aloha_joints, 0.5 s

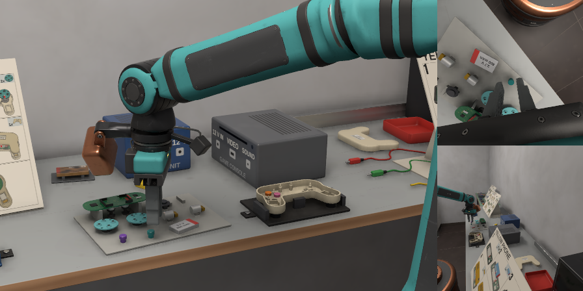R joints -32 -10 121 0 68 -32, 464 248 51, 1 0 -100, -90 44 0, 24. Camera -591 572 542, 87 -37 -32, -39 -92 1
[-0.553, -0.172, 2.116, -0.004, 1.191, -0.562, 0.22]

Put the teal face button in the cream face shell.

[-0.553, -0.159, 2.147, -0.004, 1.149, -0.570, 0.22]
